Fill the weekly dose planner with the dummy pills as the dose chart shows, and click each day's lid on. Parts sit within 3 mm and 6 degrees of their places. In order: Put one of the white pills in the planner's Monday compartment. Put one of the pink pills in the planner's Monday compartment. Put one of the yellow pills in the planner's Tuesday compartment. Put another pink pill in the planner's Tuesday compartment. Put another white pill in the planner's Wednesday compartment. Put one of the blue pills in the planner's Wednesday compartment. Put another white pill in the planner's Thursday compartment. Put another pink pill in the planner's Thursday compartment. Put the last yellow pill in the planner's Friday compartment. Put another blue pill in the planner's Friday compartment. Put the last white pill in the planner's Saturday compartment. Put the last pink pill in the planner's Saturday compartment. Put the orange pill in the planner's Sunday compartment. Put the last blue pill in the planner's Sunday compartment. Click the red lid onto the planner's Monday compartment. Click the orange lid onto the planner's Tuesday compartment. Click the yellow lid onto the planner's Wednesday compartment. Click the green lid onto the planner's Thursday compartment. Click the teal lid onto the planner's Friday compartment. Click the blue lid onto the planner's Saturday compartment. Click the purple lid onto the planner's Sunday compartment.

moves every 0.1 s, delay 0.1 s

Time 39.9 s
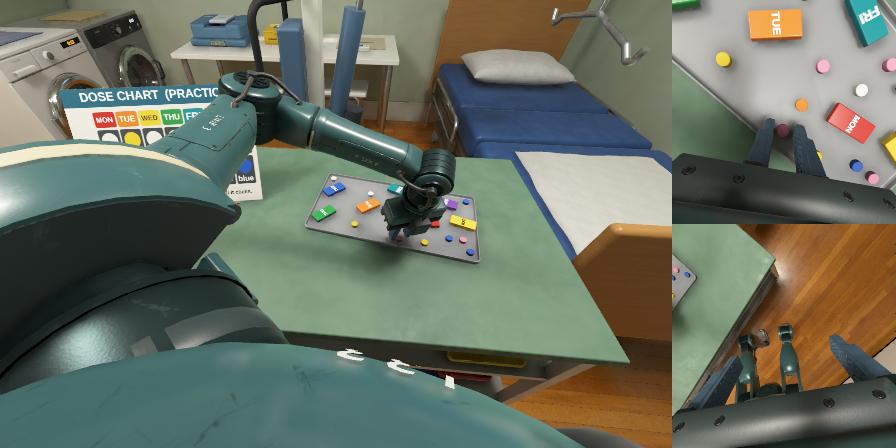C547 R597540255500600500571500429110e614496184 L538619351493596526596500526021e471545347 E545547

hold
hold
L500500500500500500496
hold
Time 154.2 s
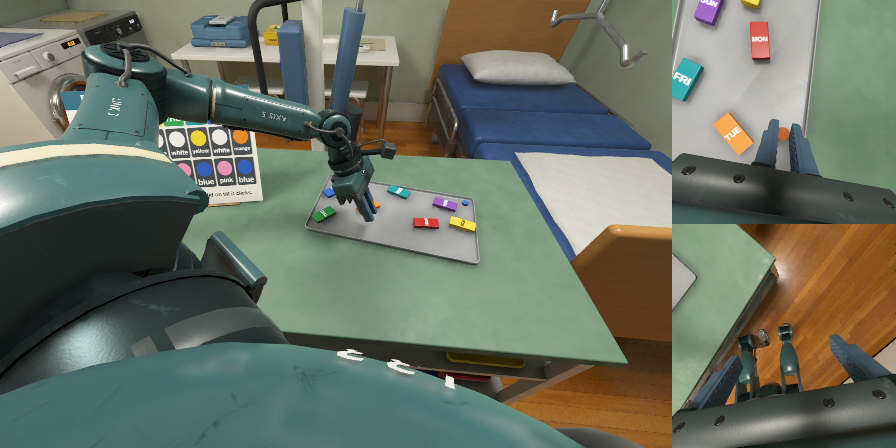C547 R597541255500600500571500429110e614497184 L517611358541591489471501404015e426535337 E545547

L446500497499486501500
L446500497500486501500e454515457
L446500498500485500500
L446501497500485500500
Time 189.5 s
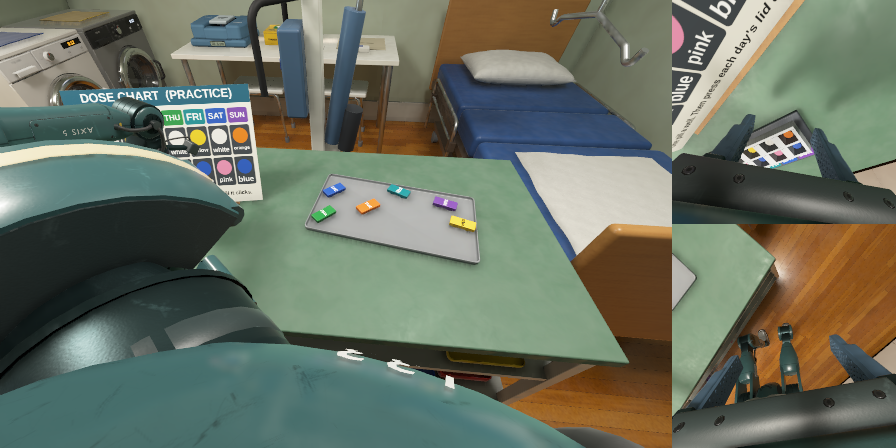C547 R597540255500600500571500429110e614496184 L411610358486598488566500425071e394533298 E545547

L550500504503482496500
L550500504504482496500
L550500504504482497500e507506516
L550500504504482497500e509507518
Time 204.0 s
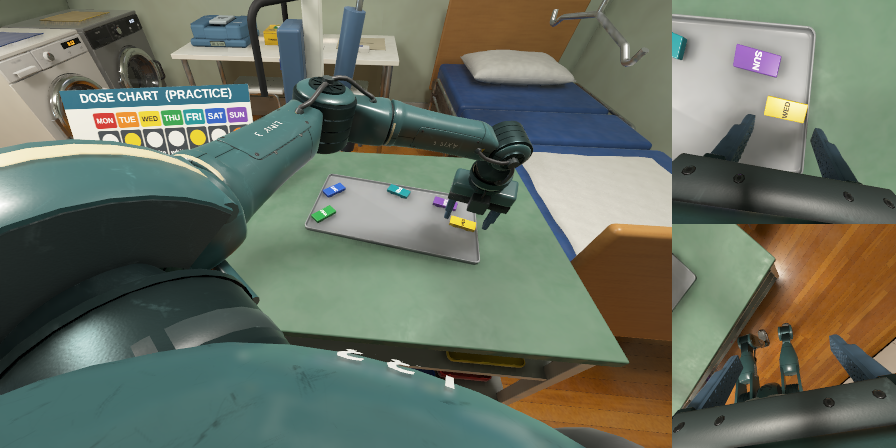C547 R597540255500600500571500429110e614497184 L576612357509598519591500458071e498543341 E545547

L503506509
L507512516
L506514513
L503512507501500500490
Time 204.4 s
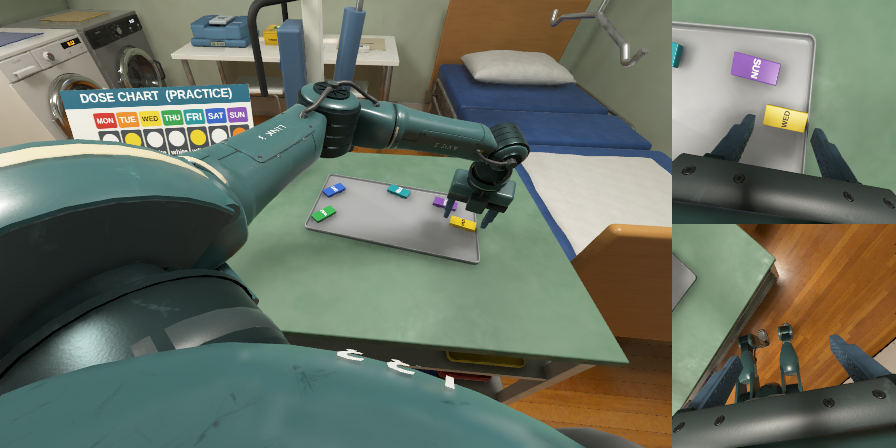C547 R597540255500600500571500429110e614497184 L578616361509598519591500459071e501546339 E545547

L501509502
hold
L500501500
hold
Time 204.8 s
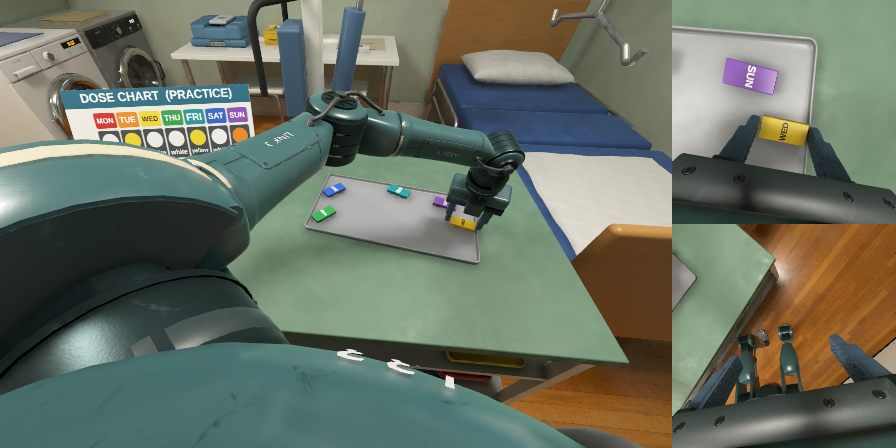C547 R597540255500600500571500429110e614497184 L578619362509598519591500458061e502547338 E545547

L500501500500500500460
L500500500499500500460
L500500500499500500490
L500500500500500500490
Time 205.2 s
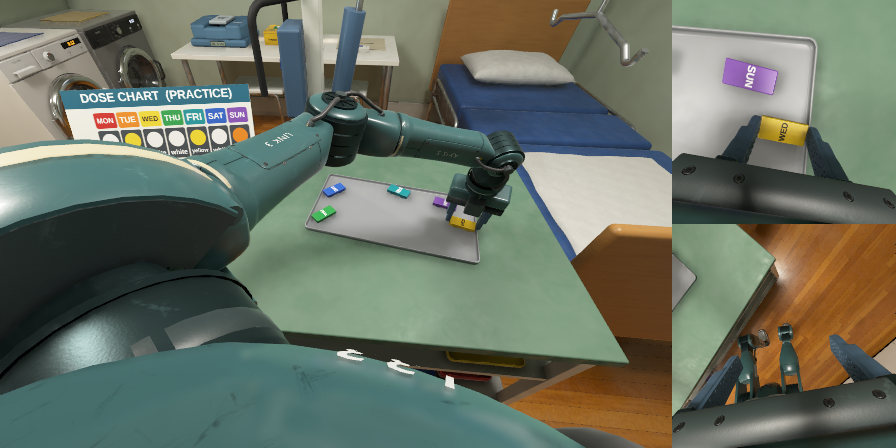C547 R597540255500600500571500429110e614497184 L578619362509598519591500458057e502547338 E545547

L500499500501500500490
L500489500
L497479500
L487473500499502500500
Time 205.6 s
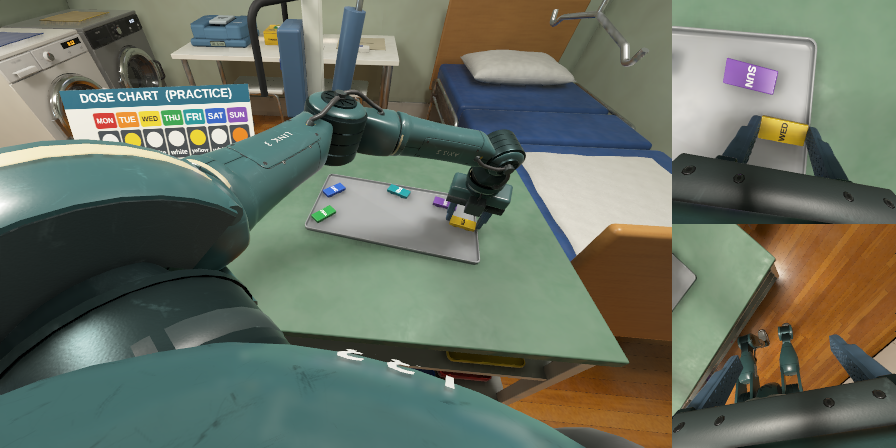C547 R597540255500600500571500429110e614497184 L578615362509598520591500458057e501545339 E545547

L474475499499505500500
L461485499500507500500
L451495498500508500500
L445500497500509501500e444492512
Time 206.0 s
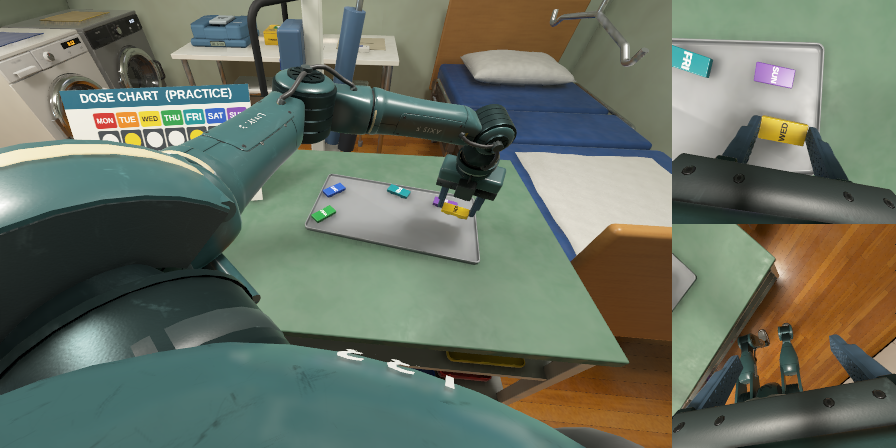C547 R597540255500600500571500429110e614497184 L565607362511598519587500451057e483540346 E545547

L444501497499509501500
L444501497499510500500
L444501497500510500500
L444501497500509501500
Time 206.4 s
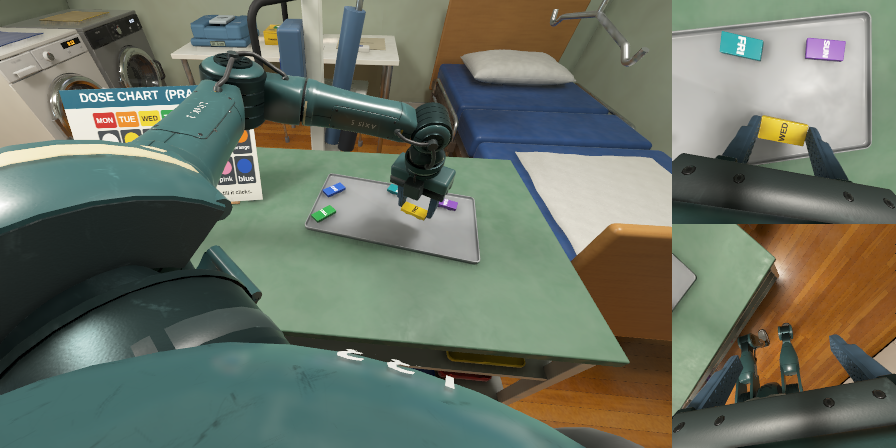C547 R597540255500600500571500429110e614497184 L541607360513598517580500439057e457538347 E545547

L444501498500509501500
L444501498499510501500
L444501497499510501500
L444500497500509500500
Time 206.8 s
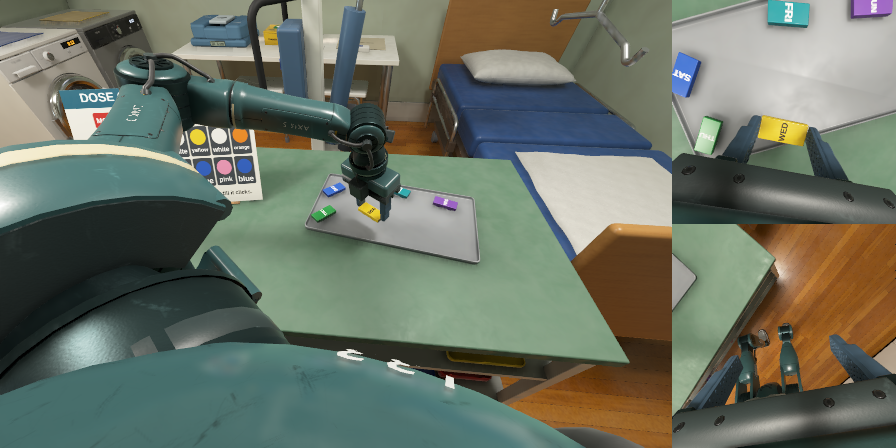C547 R597540255500600500571500429110e614497184 L517607359515598515570500429057e433538340 E545547

L444500498500509500500
L445500498500509501500
L445500498500509501500
L445500498500509500500
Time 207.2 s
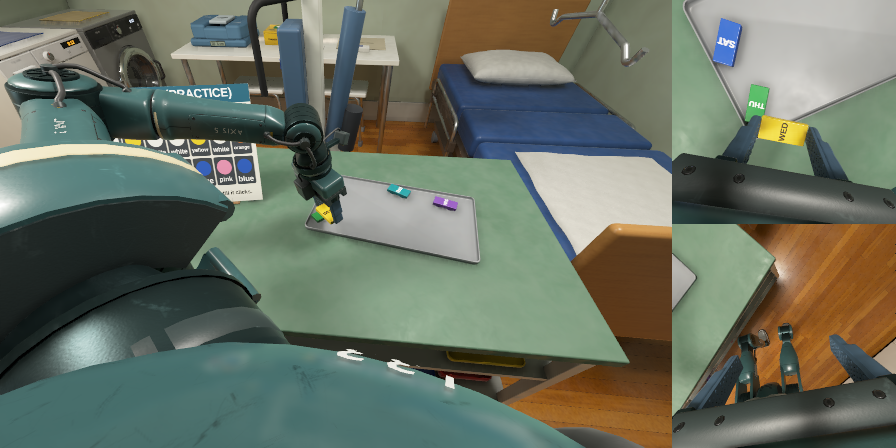C547 R597540255500600500571500429110e614497184 L492607357517598513559500420057e412537325 E545547

L444500498500510500500
Re501500500 L445500498500510500500e469499456
L445500498500509501500e473501456
L445501498500509501500
